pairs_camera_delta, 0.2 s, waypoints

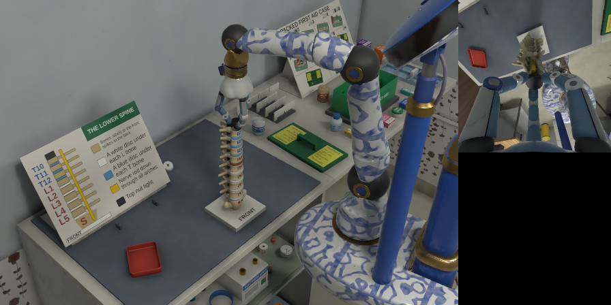R 21 -93 1659, 1 80 60, 100 3 -7, 24, tips 0 -20 146, 16 12 146, -18 8 147. Base. Camera 2102, -1 -79 -61

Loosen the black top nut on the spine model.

position x=+0 y=+0 z=-1 rotation rx=+0.0 ry=-8.1 rz=-6.3 grip=-15 thumb thumb_x=+0 thumb_y=+13 thumb_z=-6 index index_x=-16 index_y=-13 index_z=-9 middle middle_x=+21 middle_y=-7 middle_z=-10 | base forward=+0 left=+0 turn_left=+0.0
